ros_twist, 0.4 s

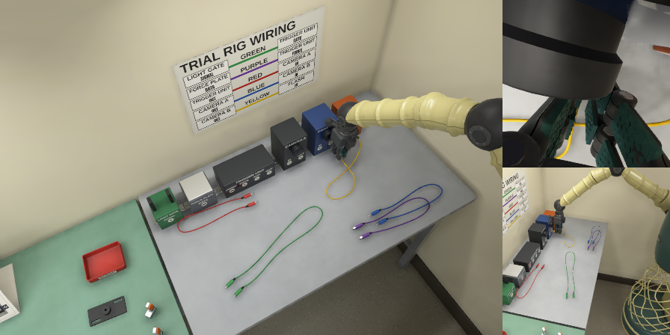R 924 -230 49, 8 -1 -100, -13 -99 0, 11. Base. Camera 360 460 1264, 49 -26 -83, -57 -82 -7

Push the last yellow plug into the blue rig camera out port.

twist: {linear: {x: 0.007, y: -0.002, z: 0.002}, angular: {x: 0.00, y: 0.00, z: 0.00}}
gripper: {position: 0.000}
cmd_vel: {linear: {x: 0.000, y: 0.000}, angular: {z: 0.000}}
